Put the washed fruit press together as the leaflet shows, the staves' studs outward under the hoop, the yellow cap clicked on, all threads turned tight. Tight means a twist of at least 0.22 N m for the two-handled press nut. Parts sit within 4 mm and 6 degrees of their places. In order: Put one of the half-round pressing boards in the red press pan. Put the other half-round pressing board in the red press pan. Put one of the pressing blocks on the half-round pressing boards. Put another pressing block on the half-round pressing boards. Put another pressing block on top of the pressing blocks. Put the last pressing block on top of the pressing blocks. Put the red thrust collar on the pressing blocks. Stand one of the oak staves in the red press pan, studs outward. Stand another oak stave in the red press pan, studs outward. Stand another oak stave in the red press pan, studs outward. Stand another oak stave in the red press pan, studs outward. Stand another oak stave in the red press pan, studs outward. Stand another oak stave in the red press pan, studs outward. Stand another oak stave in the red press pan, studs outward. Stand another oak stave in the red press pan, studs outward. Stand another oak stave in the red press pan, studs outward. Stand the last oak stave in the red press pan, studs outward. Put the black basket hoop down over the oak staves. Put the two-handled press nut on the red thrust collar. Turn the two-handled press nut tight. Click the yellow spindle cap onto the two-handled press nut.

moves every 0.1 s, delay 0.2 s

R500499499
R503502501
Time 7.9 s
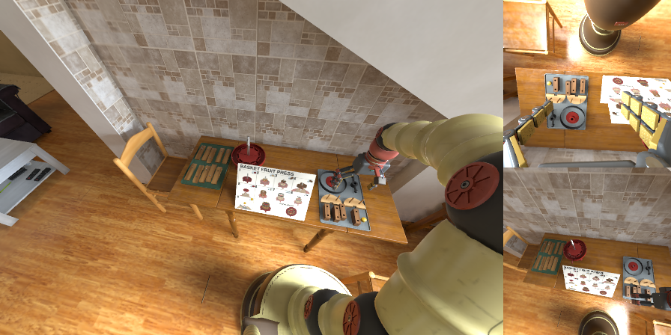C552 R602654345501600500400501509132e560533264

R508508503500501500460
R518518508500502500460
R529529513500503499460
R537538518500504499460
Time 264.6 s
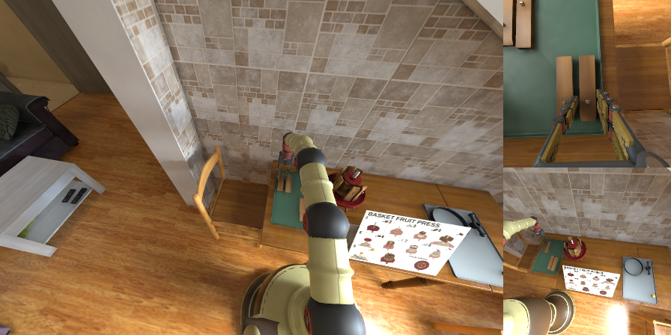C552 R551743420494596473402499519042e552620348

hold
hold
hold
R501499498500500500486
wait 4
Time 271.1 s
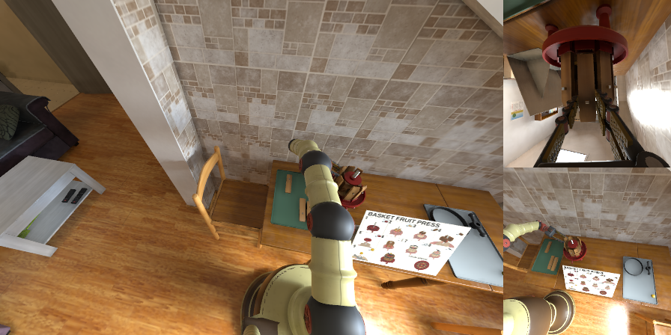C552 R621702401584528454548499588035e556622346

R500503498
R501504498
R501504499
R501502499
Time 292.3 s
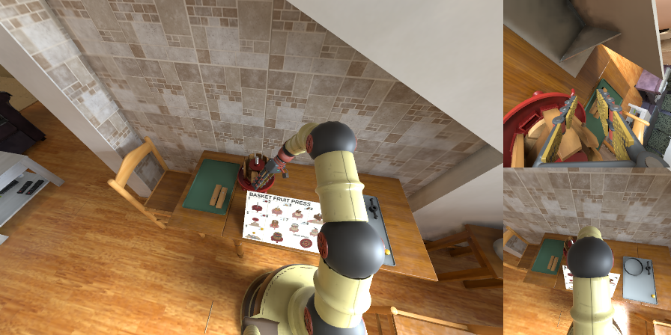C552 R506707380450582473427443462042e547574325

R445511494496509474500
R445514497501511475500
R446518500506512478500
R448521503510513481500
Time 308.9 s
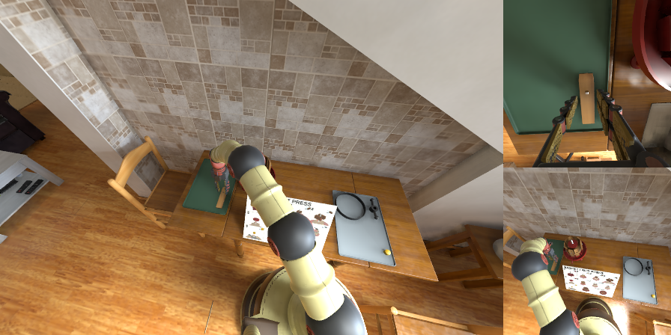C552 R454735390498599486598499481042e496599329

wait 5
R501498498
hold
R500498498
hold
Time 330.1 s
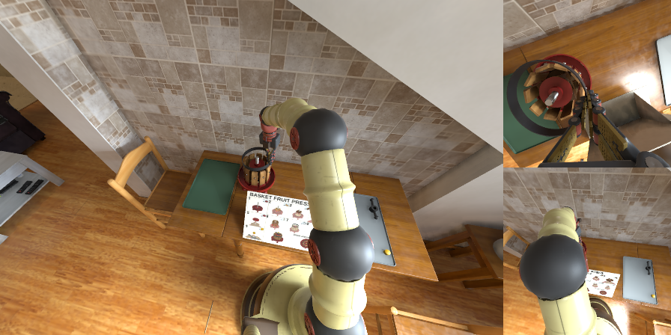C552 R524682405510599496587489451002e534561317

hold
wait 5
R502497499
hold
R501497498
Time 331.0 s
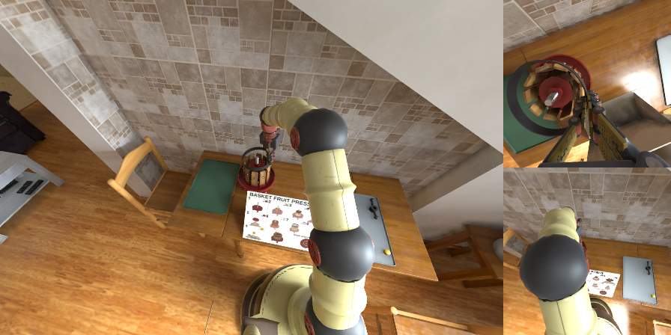C552 R524682405510599496587489451002e534561317

hold
hold
hold
hold
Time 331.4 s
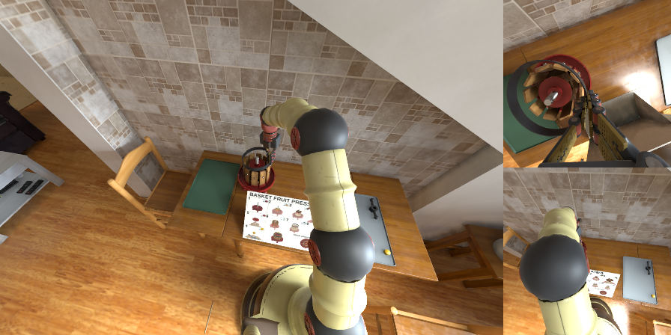C552 R525682405510599496587489451002e534560317

hold
R500499499
R500501500500500500500
R499502500
R499502500499500500500
R500502499
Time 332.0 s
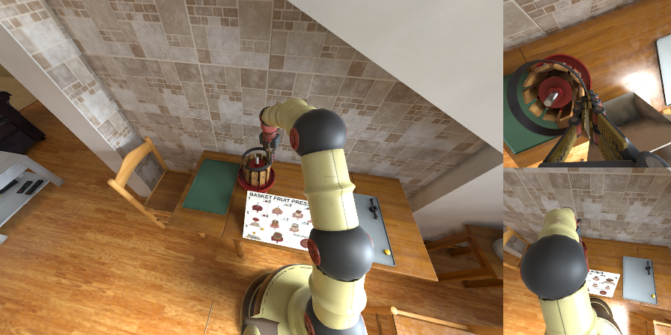C552 R524683405510599495586489451002e534561317

R501503499
R501508498
R501512498
R501514499
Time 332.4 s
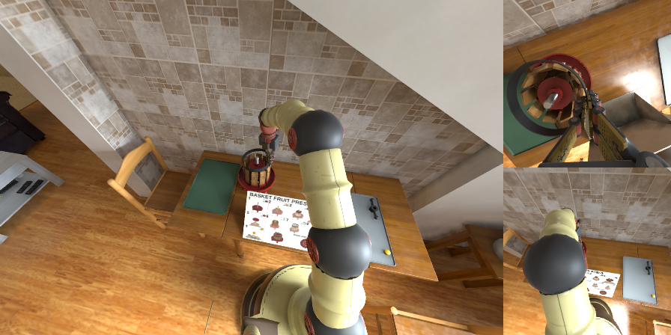C552 R524685405511599494586488451002e534563319

R501512500
R501509499
R501506498
R501504498
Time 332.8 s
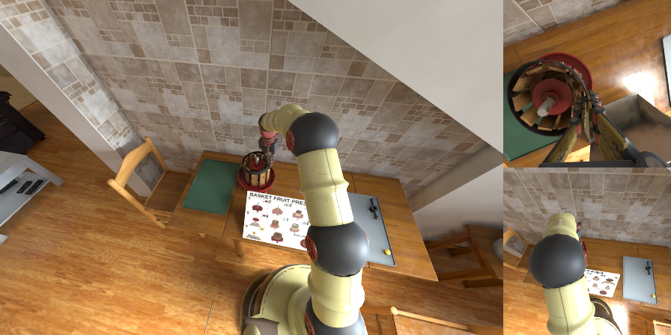C552 R524692405511599494586488451002e533566321

R501501498
hold
R501498499
hold
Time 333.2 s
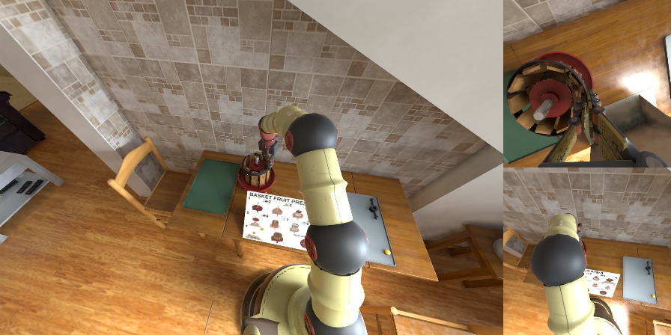C552 R524694405511599494586488451002e533567322

hold
R501498499500500500510
R501498499500500500506
hold
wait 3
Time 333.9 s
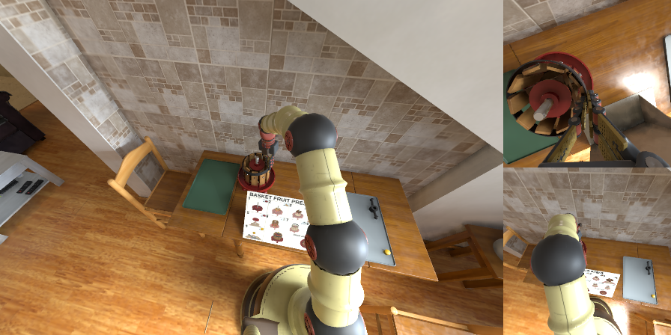C552 R524694405511599494586488451004e533567322

hold
hold
R501500498
hold
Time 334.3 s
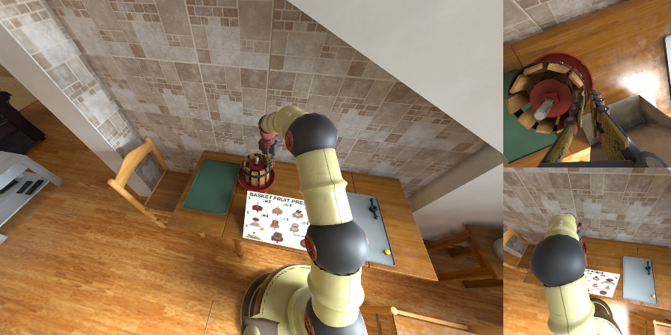C552 R524694406511599494587488451012e533567322

hold
R501494498
R503487498501502500540
R511483496504510501540
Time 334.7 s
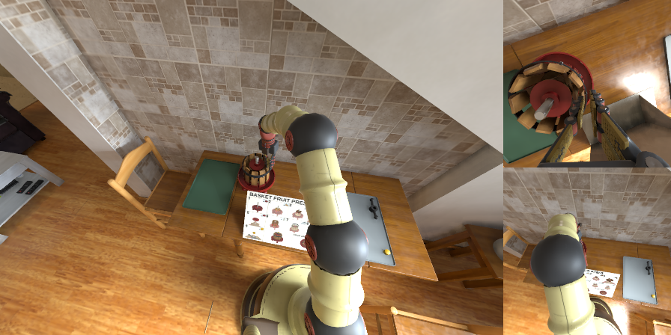C552 R524693405511599494586488451012e533567322

R523486492506518501540
R540496488507526502540
R554507485507532502540
R562514484506534502540
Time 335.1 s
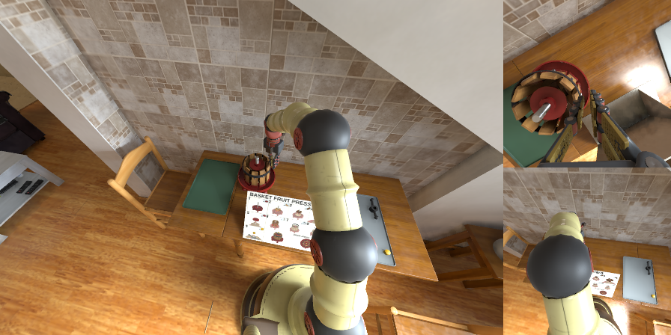C552 R531688403509600499576493435012e537561318

R563515484504533501537
R564515483503532501500
R564516482503531501500
R564516483502530500500
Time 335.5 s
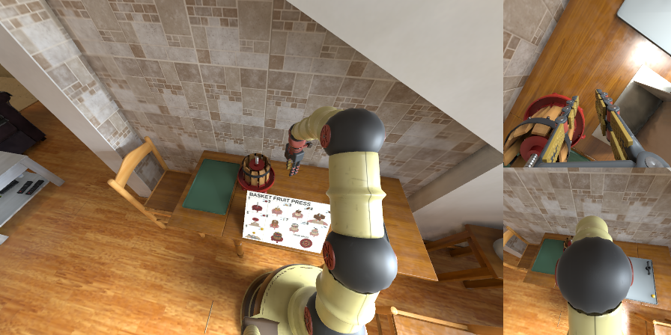C552 R557695397506600503535501406040e549558314

R564516483502530500500
R564517483502531500500
R564517483501531501500
R564518484501531501500
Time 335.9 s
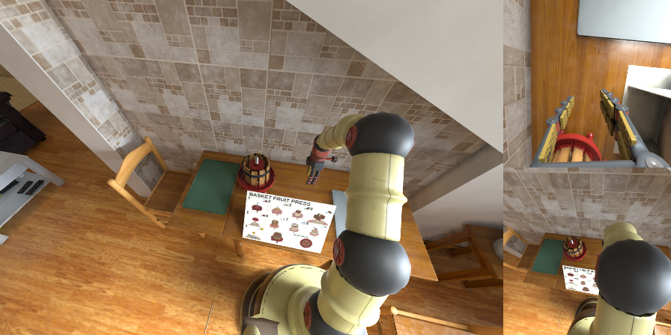C552 R585703390505600504489505401056e562560313

R564519484501531500500
R563519483501531500500
R562519483500531501500
R562520483500531501500
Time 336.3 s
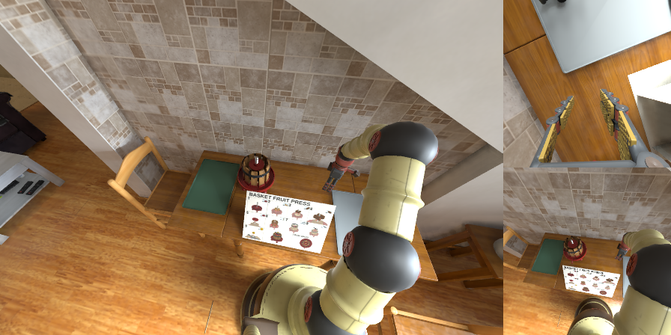C552 R612711383505600503445505417056e578566314

R562520484500532500500
R562520483500532500500
R562519483500531500500
R562518482500531500500
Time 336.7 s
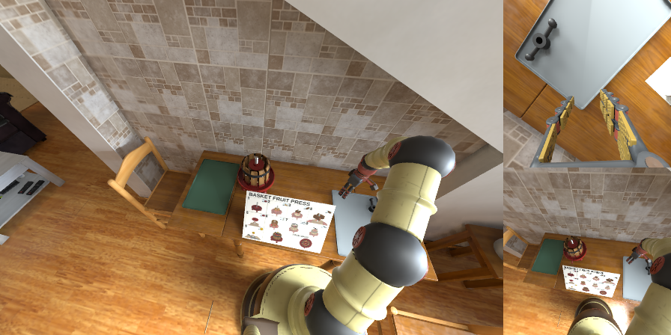C552 R640721376503600501412503452056e594575314

R562517482500531500500
R559516481500529501500
R555513482500527500500
R541508487500520499500
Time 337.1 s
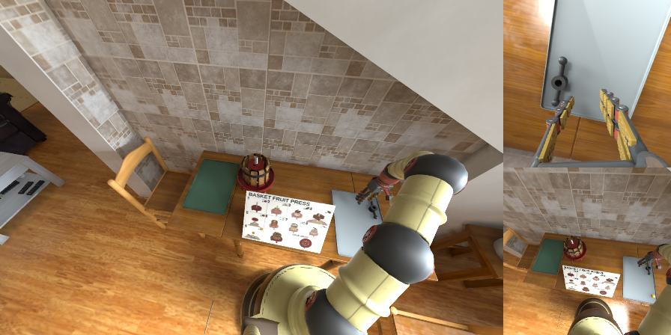C552 R667730369500600500400500497056e611588311

R525504492500512499500
R511500496500505499500
hold
R499498499500500499500
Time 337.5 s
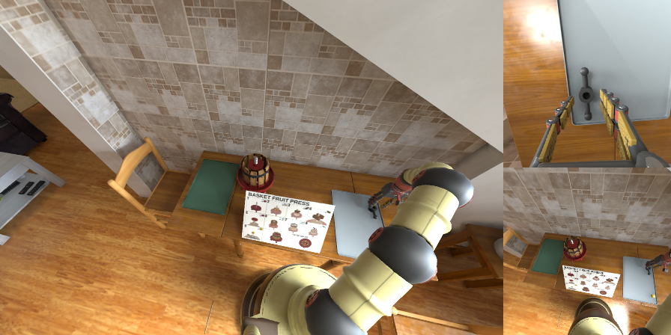C552 R682734364499600500403499524056e621598308

hold
hold
R499500500
R498502500500498500500
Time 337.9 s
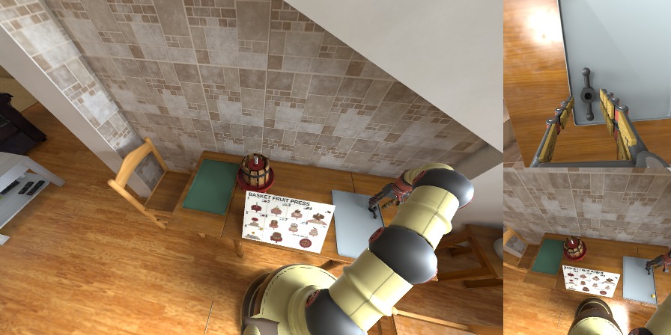C552 R683734363500600500403500524056e622598308

R498507499500497500500
R498511499500497500500
R498513499
R499512499501499500500
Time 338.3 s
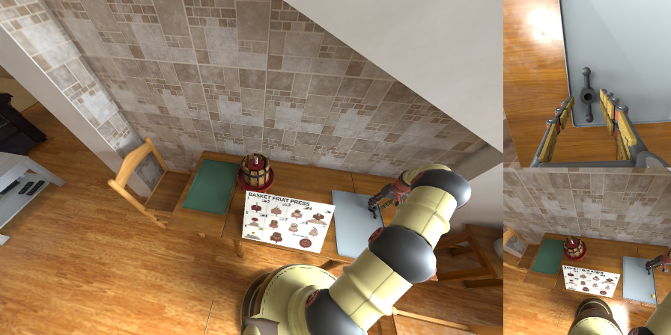C552 R683737364500600500402500521056e622600309

R499509499
R499505499
hold
hold
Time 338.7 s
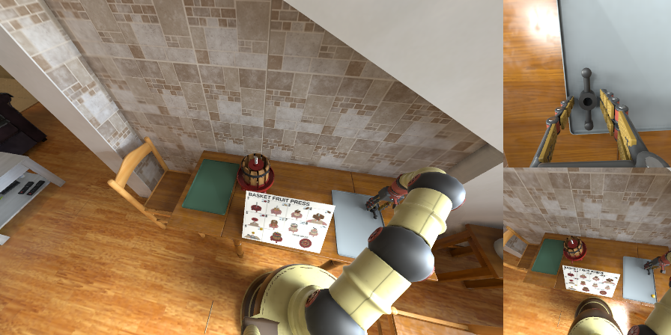C552 R682742363499600500402499520056e623604309

R499498499500500499472
hold
R499498499500500500500
hold
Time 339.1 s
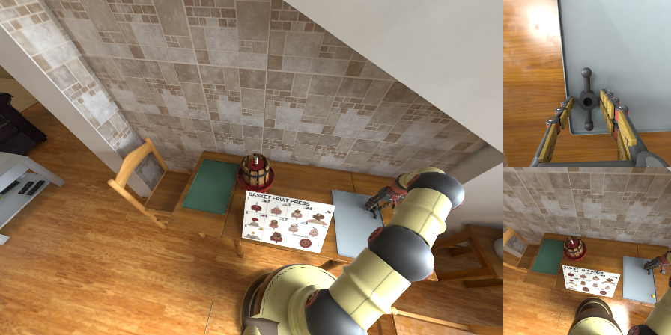C552 R682743364500600500402500520056e623604309

hold
hold
hold
hold
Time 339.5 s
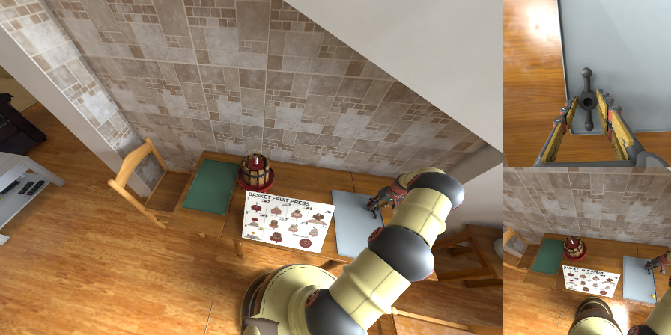C552 R682743364500600500402500520037e623605309

hold
hold
R499498499500500500490
hold
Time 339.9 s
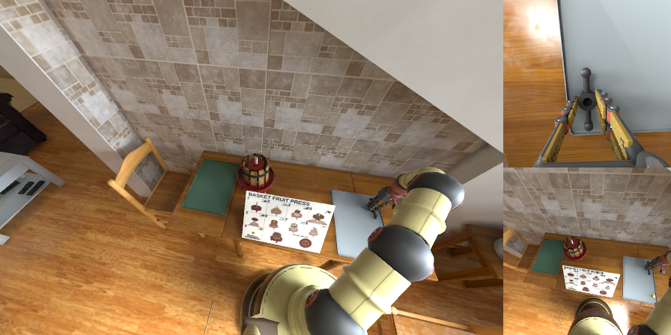C552 R682743364500600500402500520036e623605309

hold
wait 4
R498498499
R497497499
hold
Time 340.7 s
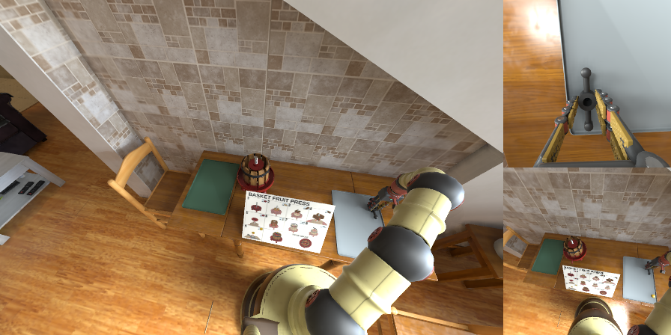C552 R682743364500600500402500520036e623605309

R498497500
hold
hold
R499492499
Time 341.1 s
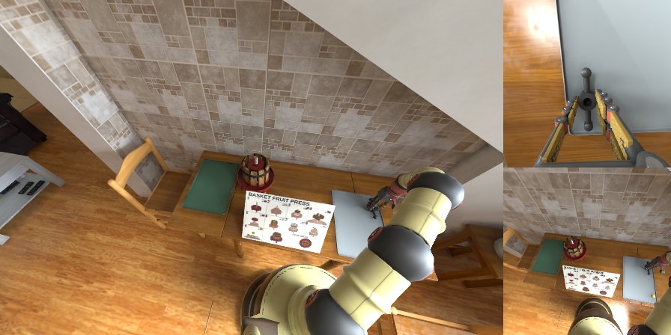C552 R682743364500600500402500520036e623604310

R498485499
R495477500500498500500
R489472501500497500500
R478471504500494500500
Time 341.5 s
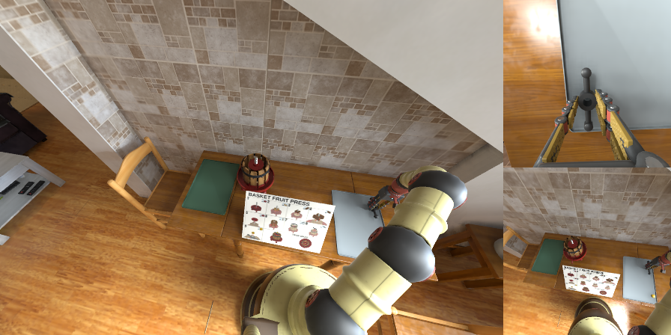C552 R681739363500600500402500519036e622602309

R467473506500490501500
R454474509499487502500
R446474512499486502500
R441474513499485501500
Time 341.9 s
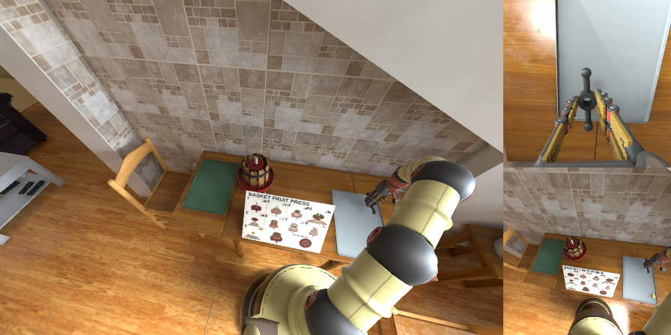C552 R671729366500600500400500508036e616591309

R439475513499484502500
R439476513499483502500
R440477513499483502500
R439477513500483502500
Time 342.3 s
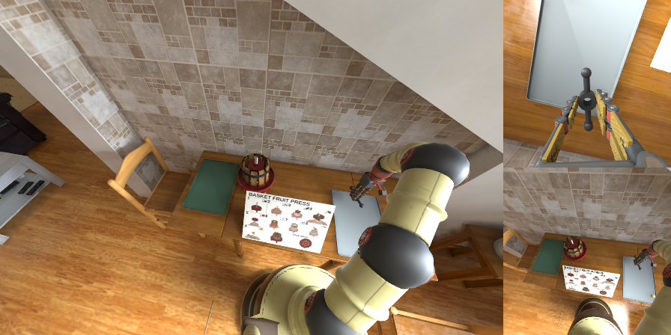C552 R646718372499600499401498485036e602578311

R438478513500483502500
R438477512499483501500
R438477512499483501500
R439476512500483502500
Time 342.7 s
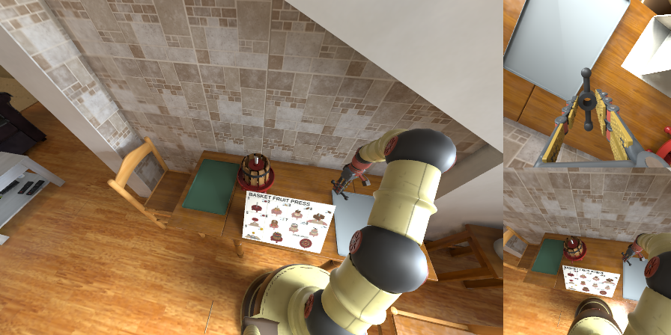C552 R619710378498600497408497460036e587569311

R439476512500482502500
R439476512500482501500
R439476511500482501500
R439476511500482501500
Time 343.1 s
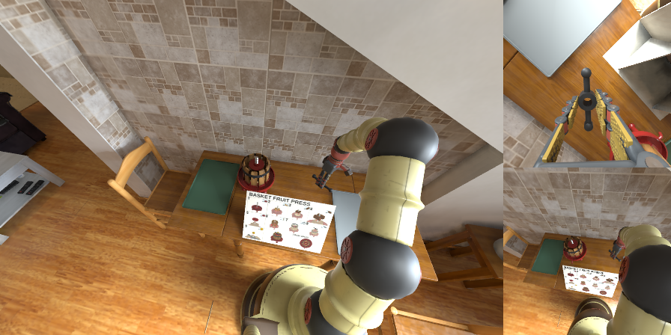C552 R593700383498600496422496437036e572561311

R439475512500482501500
R439476513500482501500
R440476513500481501500
R440477514500481501500
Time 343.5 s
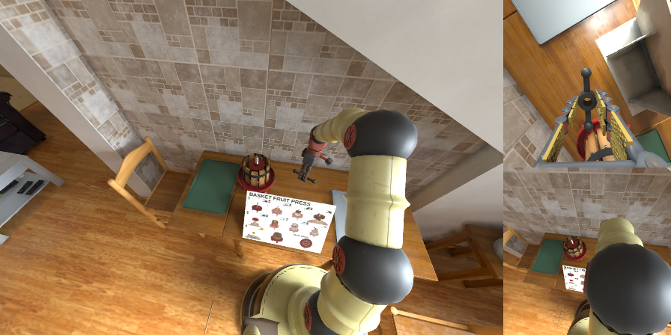C552 R567691388499600496442496419036e559556309

R440478515501482501500
R440480516501482502500
R440481518501482502500
R441484520502482501500
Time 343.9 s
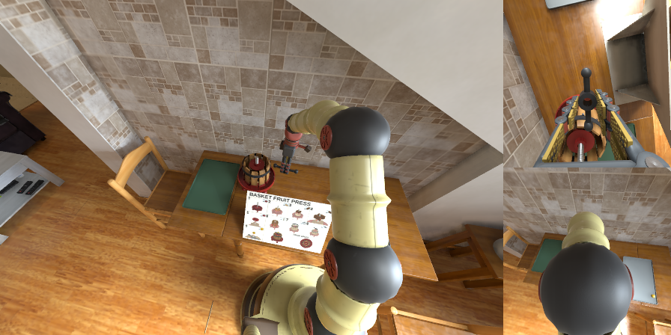C552 R541682394500600496466496406036e546554309

R441488521502483501500
R443491522502484501500
R449493522502485501500
R463496517502489501500
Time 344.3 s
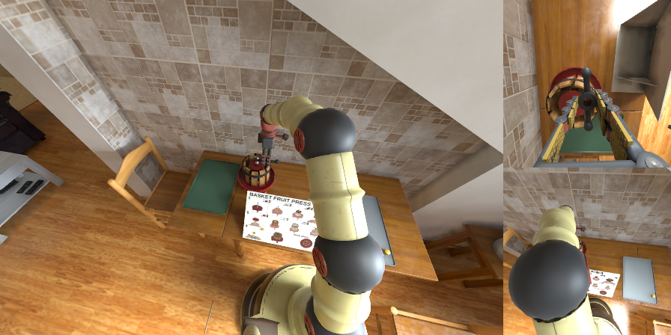C552 R515676403501600498492498400036e535557312

R478497510502494501500
R491497504
R499496500
hold
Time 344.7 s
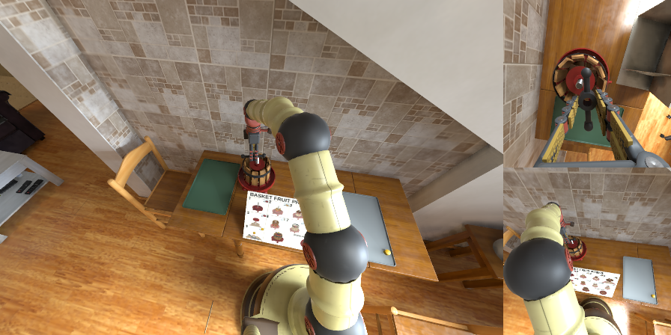C552 R501676410501600500506500400036e527563316

hold
hold
hold
R502497499
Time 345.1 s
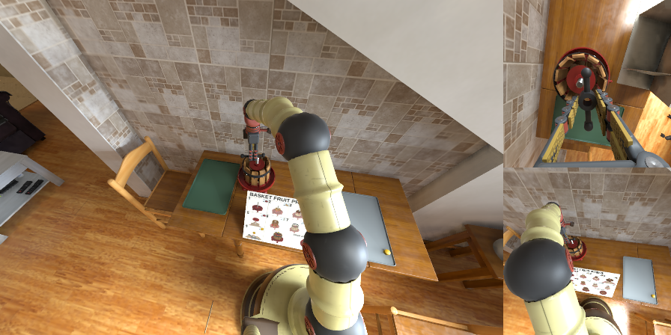C552 R500676410500600500506500400036e527563317

hold
hold
hold
hold
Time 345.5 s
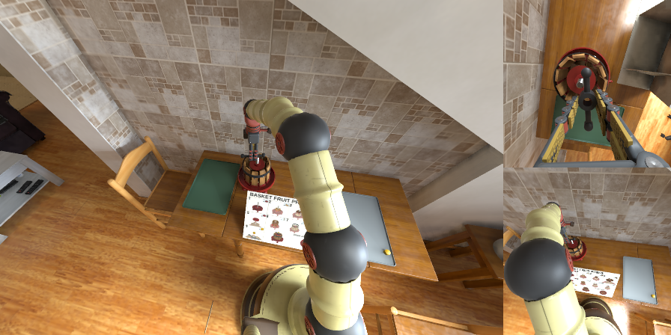C552 R501676410500600500506500400036e527563317

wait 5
R502497498
hold
hold
hold
hold
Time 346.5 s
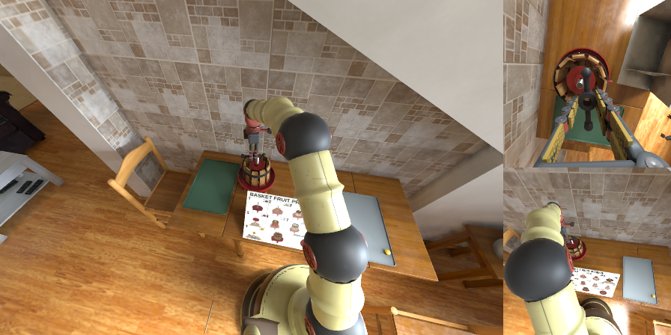C552 R501676410500600500506500400036e527563317

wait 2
R504498501
R507499504
R511500507500499500500
R514500509
R512500507
R508500504
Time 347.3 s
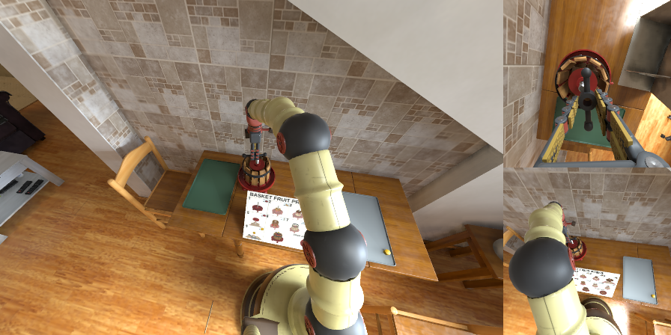C552 R503676412500600500507500400036e528564318

R504499501
R502499499
R501501499
R501502499
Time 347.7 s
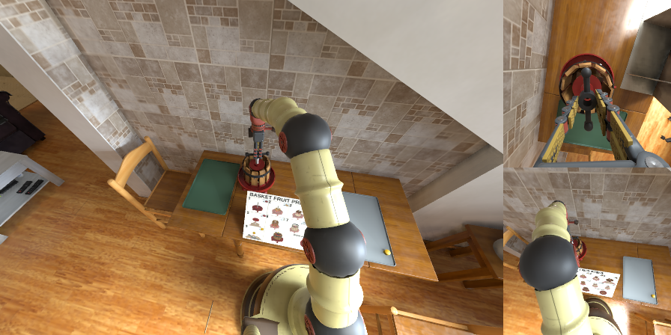C552 R507678415500600500507500400036e529566320

R502502499
R501500499
hold
hold
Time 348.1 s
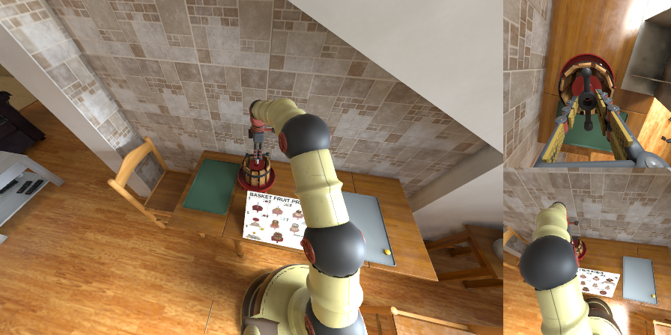C552 R507679415500600500507500400036e529566321

R501500499500507500500
R501500499500516500500
R501500499500528500500
R501500499500539500500
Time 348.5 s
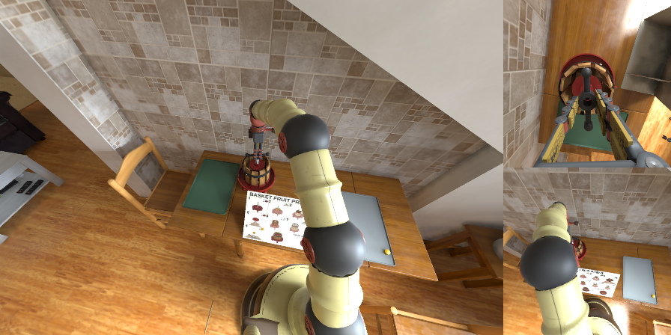C552 R507679415500600500503500400036e529567321

R501500499500545500500
R501500499500547500500
R501501499500548500500
R501501499500549499500
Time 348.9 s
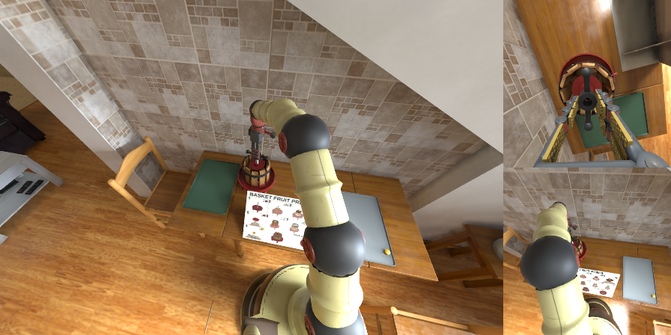C552 R507679415500600500452500412036e529567321

R501501499500549499500
R501501499500548499500
R501500499501547500500
R501500499501543499500
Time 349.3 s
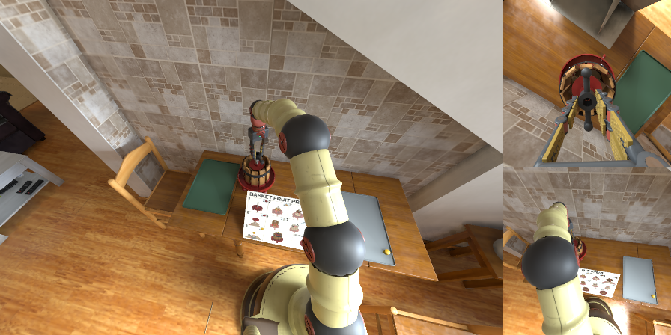C552 R507680415500600499406500466036e529567322

R501500499500533499500
R500500499500521499500
R500500499500511499500
Re497500506
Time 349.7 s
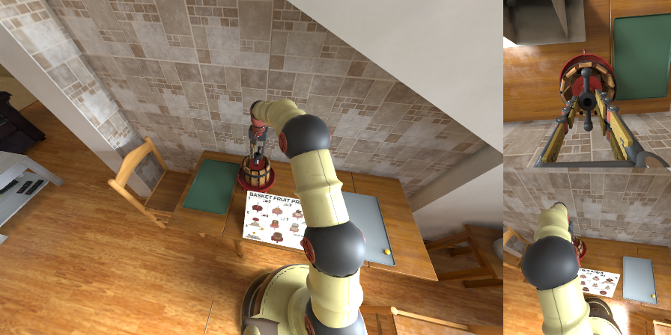C552 R507680415500600500404500527036e529567322

hold
hold
R500501499500500500540
R500501499500500500540
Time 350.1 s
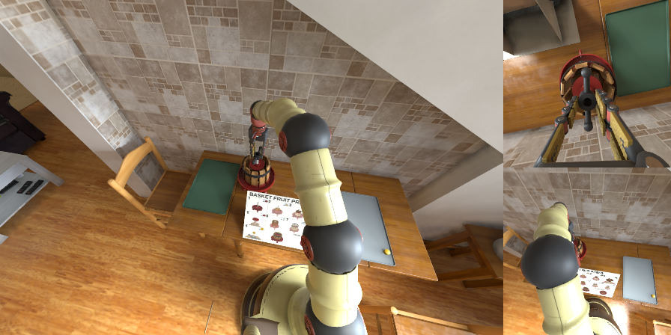C552 R507680415500600500407500536036e529566322

R500501499500500499540
R500500499501500499540
R501498498501500500540
R502497497500500501540
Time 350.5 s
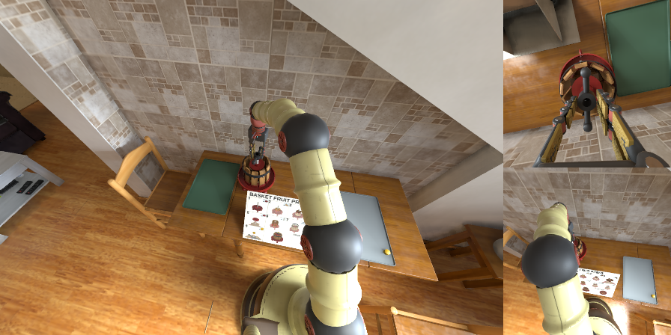C552 R507681415500600499407500536045e529567322

R502497498500500500540
R501498499500500500540
R500499499500500500540
hold
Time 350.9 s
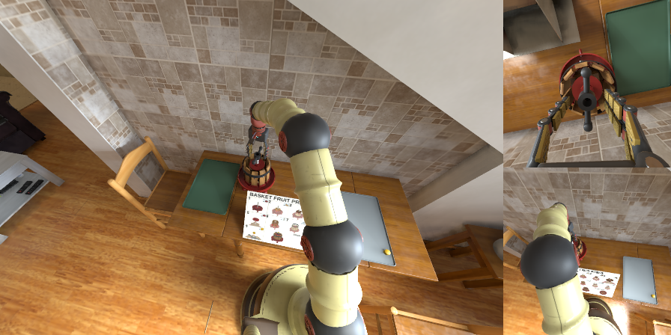C552 R507680415500600500407500536079e529566321

hold
hold
hold
hold
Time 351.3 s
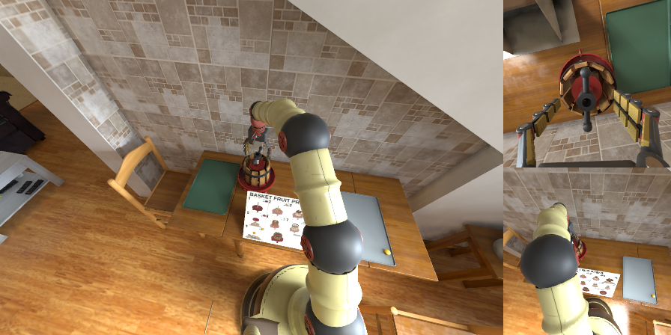C552 R507681415500600500407500536114e529566321

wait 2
R495502494
R487506489
R478505487
R470500487500499500500
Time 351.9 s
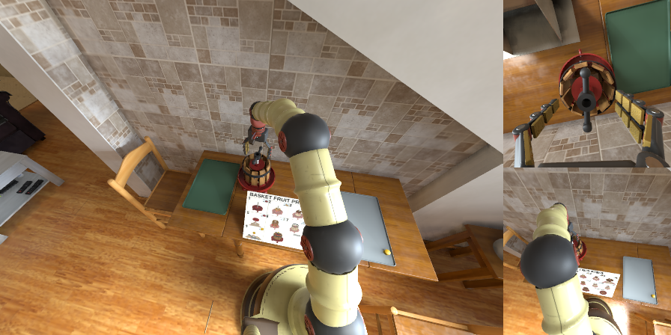C552 R506681414500600500407500536115e528566321

R462498487500490500500
R458499489500479501500
R462500500500474501500
R471499514500474501500
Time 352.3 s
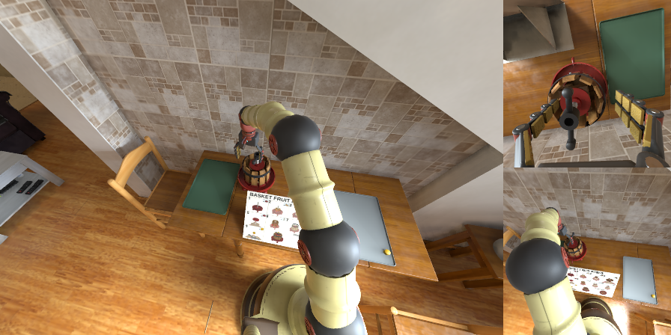C552 R493683409501600500405501530115e522566319

R488500523500475501500
R506501526500475501500
R526499520500474501500
R540499508501474501500
